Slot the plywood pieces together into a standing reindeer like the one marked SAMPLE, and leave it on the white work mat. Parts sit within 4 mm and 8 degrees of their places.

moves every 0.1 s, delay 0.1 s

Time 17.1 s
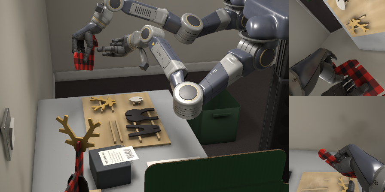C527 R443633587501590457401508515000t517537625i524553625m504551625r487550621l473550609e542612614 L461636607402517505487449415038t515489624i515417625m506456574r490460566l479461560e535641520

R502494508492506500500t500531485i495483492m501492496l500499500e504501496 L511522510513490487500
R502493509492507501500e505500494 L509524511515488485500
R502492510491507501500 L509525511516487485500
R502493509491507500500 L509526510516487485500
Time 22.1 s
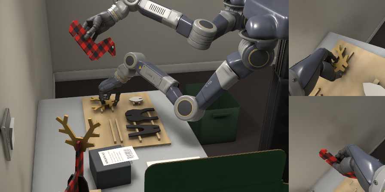C527 R442618603462543418421530553000t514538624i522554625m504552626r488550622l473549608e553614603 L463695617500600500598500483017t515476624i515430625m506457575r490460566l479461560e541668559

Lt500496500i500504500
Ri501484493 Lt500497499m500500499r500500499l500500499
Rt503529486i503485494m501491495l499501500 Lt501492498i501508498m500500497r500500497l500500497
Lt501488497i502512497l501500497
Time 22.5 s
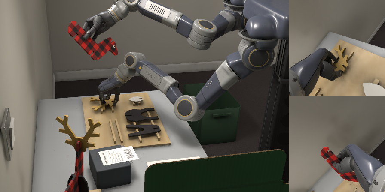C527 R442618603462543418421530553000t515539624i518555625m504552626r488550621l473548608e553614603 L463695617500600500598500483015t515474624i515431626m506457574r490460566l479461559e541668559

Ri501483492 Li501511497m500500497r500500497
Lt501488497i501512497m500500497r500500497l501499497
Lm500500497r500500497
Lm500500497r500500497l500500498
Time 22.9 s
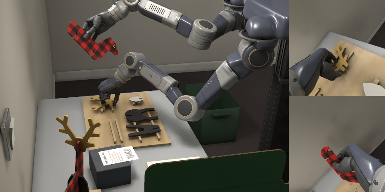C527 R442618603462543418421530553000t515539624i516555625m504552626r488549621l473549608e553614603 L463695617500600500598500483013t515473624i515433625m506456570r490460562l479460556e541668559

Lm500500497r500500497l500500498
hold
L501496501m500500497r500499498l500499498
Rt501528487 L501490501
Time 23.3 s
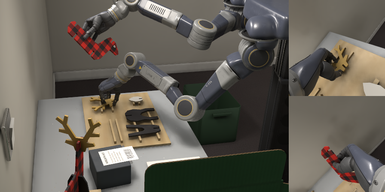C527 R442618603462543418421530553000t515539624i516555625m504552626r488549621l473549608e554614603 L463695617500600500598500483013t515473624i515432625m506456567r491460559l479460553e541668559

R502500500 L502484501499500501500
R502500500501500500500 L505480503498500503500t500488497m500499498r499499498l500499499
R502501500501500499500 L510479507496501506500
R503503500501500497500 L516480512493503509500
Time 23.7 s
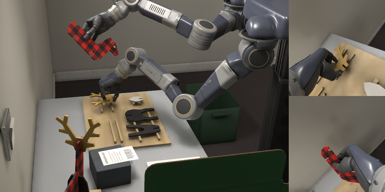C527 R442618602462544419421530553000t515539624i516555625m504552626r488549621l473549608e554614603 L463689617498600499598501483014t515473624i515432625m506456564r490459557l479459552e540667559

R503506500502500496500 L523484517489504512500t501488497r500498499l500500499
R504507499503500495500 L529489521486504516500
R504508498503500495500i503482492r499500500 L533493524485505519500
R504508498502500494500 L534494525484505520500e504503509
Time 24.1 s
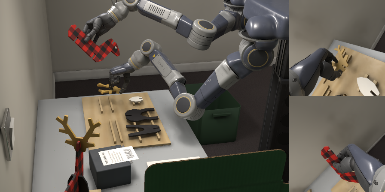C527 R444621602465549420423533554000t515539624i516555625m504552626r488549621l473549608e553614604 L474682625475595481595520475014t515473624i515432625m506455563r490457556l478458551e543669563

R504509498503500494500 L534495525484505519500
R503508498503500494500 L533495524484505519500
R504509498503500494500 L533496524484505520500
R504508498503500495500t500528487i503481492r501499500 L533496524484505520500
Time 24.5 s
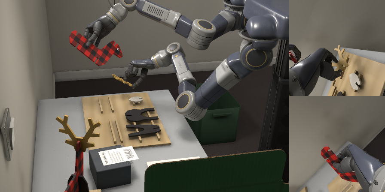C527 R445625601469555422426537556000t514539624i516555625m504552626r487550621l473549608e552614604 L486679634450579465585537462014t515473624i515432625m506455563r490457556l478459551e544669567

R504509498503499494500 L531493521484505520500
R503509498503499494500 L524489517484504520500
R503509498503499495500t500530486i496485493r500497498l501499500 L514482511484504520500
R503509497503498495500i495488494m500491496r500496498 L504474504485504520500e489489503
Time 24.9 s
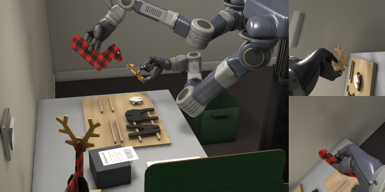C527 R446630600475561425429541557000t514537625i525552625m504552626r488552622l472550609e551614605 L498674643424545453565550443014t515473624i515432625m506455563r490457556l478459551e544668575

R503509497502497494500 L495467498486503521500e484486495
R503509497502497494500t502530486i499485493r501497499 L486461493486502521500e481484487
R503509497503497495500 L482458490486503521500e480482481
R503509497503497495500 L480456489486503522500e479479477
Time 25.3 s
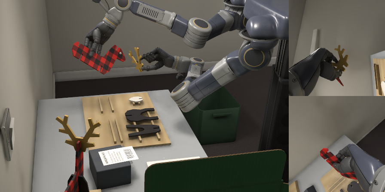C527 R447635599484566426431545556000t513538624i519555625m503553626r487551622l473549609e548614607 L494657642413507451545554429014t515473624i515432625m506455563r490457556l478459551e536661570

R503509497503497494500t503529486i501483492 L480457488486503522500e479477475
R503509498503496494500 L480458488487503521500e480475474
R503507498502497496500 L480462487489502519500
R503506499502498497500 L480469486491502515500
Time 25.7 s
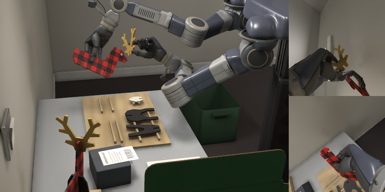C527 R448640597493570429432549554000t513539624i517555625m503553626r488551622l473549609e546613610 L484636637415469457524549416014t515473624i515432625m506455563r490457556l478459551e527650559

R503504499502498497500 L481479485493501510500
R502502499 L484487486496501506500
Ri502482492m502490494 L488494489498501503500
L493497492
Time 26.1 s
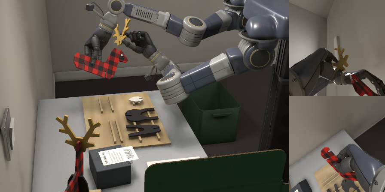C527 R449642597497572430432550554000t513539624i517555625m503553626r488551622l473549609e545613611 L477628631420454462517545412014t515473624i515432625m506455563r490457556l478459551e525645552

R502499501 L496499496
L499500499
hold
hold
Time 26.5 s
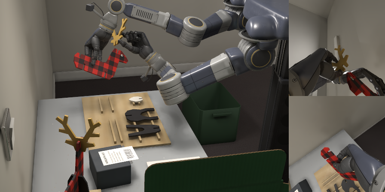C527 R449642597497571430432550554000t513539624i517555625m505553626r488551622l473549609e545613611 L474628629420454462516544412014t515473624i515432625m506455563r490457556l478459551e525644549

hold
hold
R501499500 L502499500
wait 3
L503501500499500500500
Rt503528487i503481492m500490495r500498499 L504502500497501500500
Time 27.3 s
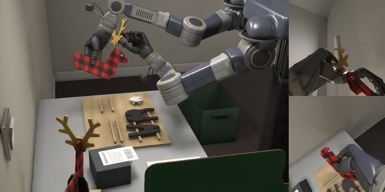C527 R449642597497571430432550554000t513539624i517555625m505553626r488551622l473549609e545613611 L475628629420453463516544411014t515473624i515432625m506455563r490457556l478459551e525644549

L505503500495503499500
L506504499494504498500
L506504499494503498500
L505502500496502499500
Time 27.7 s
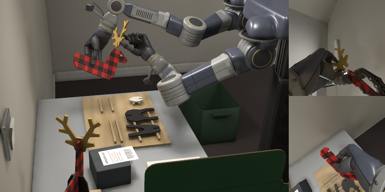C527 R449642597497571430432550554000t514539624i518555625m505553626r487551622l473549609e545613611 L477630628417453470513537408014t515473624i515432625m506455563r490457556l478459551e525643545

L503501501
hold
hold
Rt503528487i501482492l499500500 L500500499
L499502498500499500500
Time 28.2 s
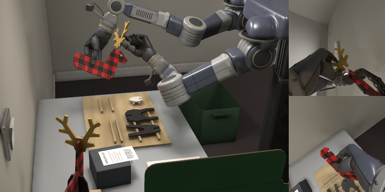C527 R449642597497571430432550554000t514539624i518555625m505553626r487551622l473549609e545613611 L477630629417453472512534407014t515473624i515432625m506455563r490457556l478459551e525642543

Ri499485493 L499505495e500499499
Rt501530486i494494498l500499500 L499508492500499500500
L499508490
Ri498487494l501499500 L500508490
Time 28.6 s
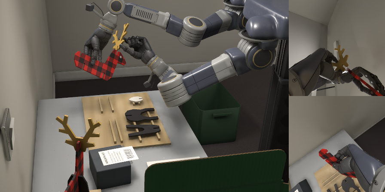C527 R449642597497571430432550554000t515539624i522556626m505553626r487551622l472549609e545613611 L476633626417453471513534407014t515473624i515432625m506455563r490457556l478459551e526643541

Rt501526487i498481491 L500505493
L500503496
L500502498t503489498
hold
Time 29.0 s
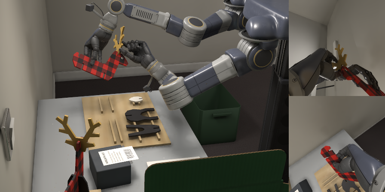C527 R449642596497571430432550554000t516540624i520556626m505553626r487551622l473549609e545613611 L476635623417453471513534407013t514472624i515432625m506455563r490457556l478459551e527643539

hold
L499499499
L499499498
L500498497
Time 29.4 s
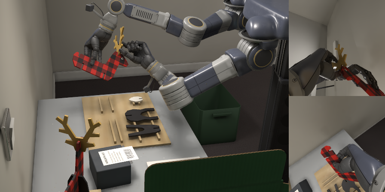C527 R449642596497571430432550554000t516540624i520556626m505553626r487551622l473549609e545613611 L476636623417453471513534407013t514472624i515432625m506455563r490457556l478459551e527643539

Rt500526488i500481491m500489494r501497499 L501499498
L502500499
L501500500
L499500500
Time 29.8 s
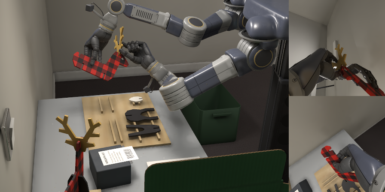C527 R449642596497571430432550554000t515540624i519556625m504553626r488550622l473549609e545613611 L476636622417453471513534407013t514472624i515432625m506455563r490457556l478459551e527644539

hold
hold
hold
L500498502
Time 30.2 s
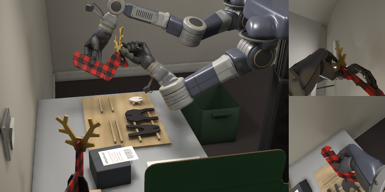C527 R449642596497571430432550554000t515539624i519555625m503553626r488550622l473549609e545613611 L476636622417453471513534407013t514472624i515432625m506455563r490457556l478459551e527644539

Rt499526488i501481492m501490495 L501497504
L502495506
L503494508
Ri503479490 L503494509500500500500
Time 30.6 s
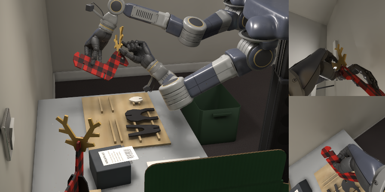C527 R449642597497572430432550554000t514539624i516555625m503553626r488550622l473549609e545613611 L476635623417453470514535407014t515472624i515432625m506455563r490457556l478459551e527644540

L503494509
Ri502480491m502491495 L503495507
Ri499484493r500497498 L503496505
Rt500528487i499486494
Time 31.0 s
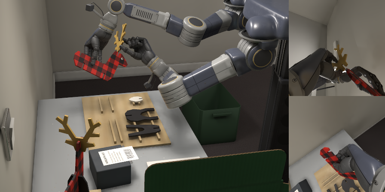C527 R449642597497571430432550554000t514538624i521554625m503552626r488551622l473549609e545613611 L477633627417453470514535407014t516473625i515432625m506455563r490457556l478459551e526643542

Ri500484493 L501499501
hold
Ri499485493
Ri498487494
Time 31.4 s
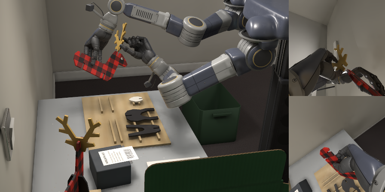C527 R449642597497571430432550554000t514538624i523554625m504552626r487551622l473549609e545613611 L477632627417453470514535407014t516473625i515432625m506455563r490457556l478459551e526643543

L502500500500500502500
L502501500499500504500
L502503500497500507500
L502503499496500510500
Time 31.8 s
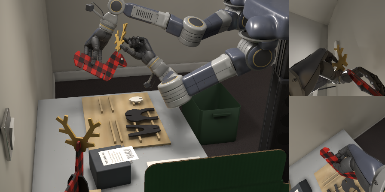C527 R449642597497571430432550554000t514538624i523554625m504552626r487551622l473549609e545613611 L477633627419449471512534407014t516473625i515432625m506455563r490457556l478459551e526643543

L502503499496500511500
L502504499496499510500e497494503
L502503499497499508500e498496503
L502501500498500505500
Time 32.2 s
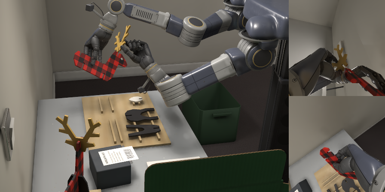C527 R449642597497572430432550554000t514538624i523554625m504552626r487551622l473549609e545613611 L478634626427437474508530405014t516473625i515432625m506455563r490457556l478459551e525642544

Rt501528487l501498499
L501499500499500501500
hold
hold
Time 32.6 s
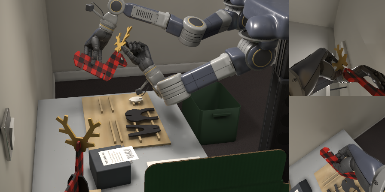C527 R449642597497571430432550554000t515538624i523554625m504552626r487550622l473549609e545613611 L478634626430433475507528404014t516473625i515432625m506455563r490457556l478459551e525642544

L501501499501500501500
L500503496
L499506492501500501500
L499508489
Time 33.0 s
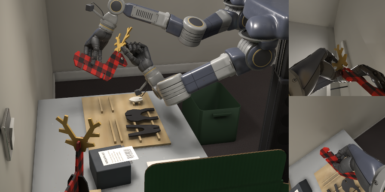C527 R449642597497571430432550554000t515538624i523554625m504552626r487550622l473549609e545613611 L478635625431432475506529405014t516473625i515432625m506455563r490457556l478459551e526642543

L499506491
L500503495t500488497
L501502499
Ri497486494l500499500 L501502501
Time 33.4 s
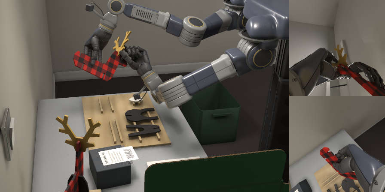C527 R449642596497572430432550554000t515538624i523554625m504552626r487550622l473549609e545613611 L477638621431432474506530405014t516473625i515432625m506455563r490457556l478459551e526643541

L500501501
L499499500
L500497499
Ri497485493 L502497498
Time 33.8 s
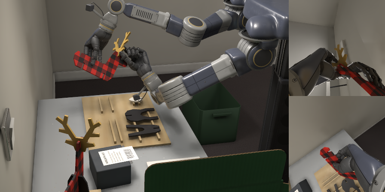C527 R449642597497571430432550554000t515538624i522555625m504552626r487551622l473549609e545613611 L476638621431432474506530405014t515473624i515432625m506455563r490457556l478459551e526643541

L503499499
L504501500
Rt501527488i500482492 L502501501
hold
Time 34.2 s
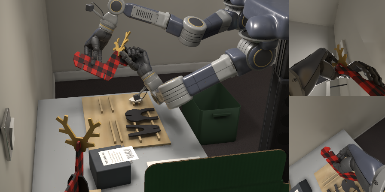C527 R449642597497571430432550554000t514539624i519555625m504552626r487550621l473548609e545613611 L477638621431432474506530405014t515473625i515432625m506455563r490457556l478459551e526643541

hold
Ri503481492
hold
Ri502482492 L501499501
